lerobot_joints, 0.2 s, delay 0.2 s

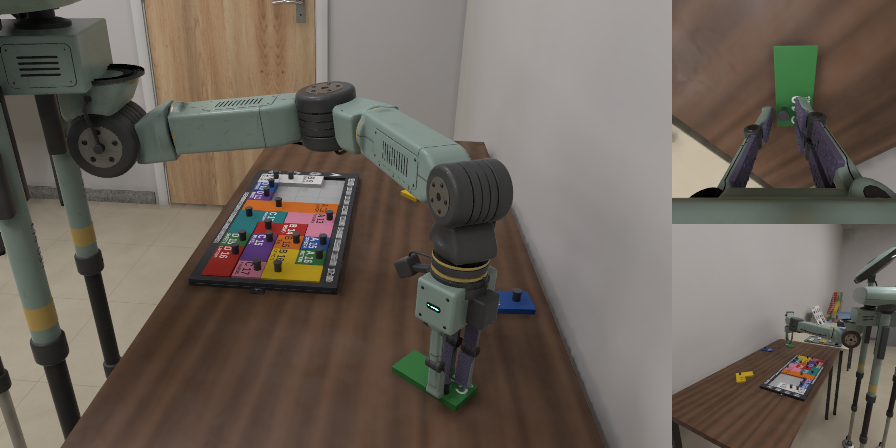R joints 8 97 91 72 82 91 155, 673 -430 36, 0 0 -100, 82 57 0, 28. Torso joints 548. Base. Camera 452 -954 517, 14 89 -44, 99 -15 1
{"j1.pos": 7.6, "j2.pos": 97.3, "j3.pos": 91.4, "j4.pos": 72.0, "j5.pos": 82.4, "j6.pos": 91.0, "j7.pos": 155.3, "grip.pos": 23, "t1.pos": 548.1, "forward.pos": 0.0, "left.pos": 0.0, "turn_left.pos": 0.0}

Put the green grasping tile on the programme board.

{"j1.pos": 7.6, "j2.pos": 97.2, "j3.pos": 91.4, "j4.pos": 72.2, "j5.pos": 82.5, "j6.pos": 90.8, "j7.pos": 155.2, "grip.pos": 0, "t1.pos": 548.1, "forward.pos": -0.2, "left.pos": 0.0, "turn_left.pos": 0.0}
